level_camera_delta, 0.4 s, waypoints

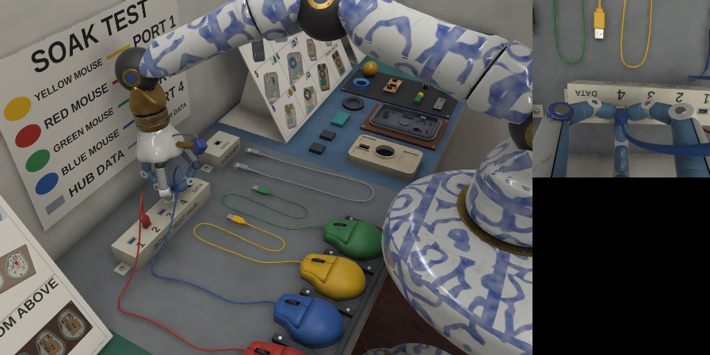R -180 626 690, 13 98 -13, -82 3 -57, 11, tips 0 -16 133, 12 9 132, -8 5 130. Base. Camera 675, 0 65 76, 100 0 0

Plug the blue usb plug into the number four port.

R499507500500500500489t500508495i491491492m505497496 B500501500
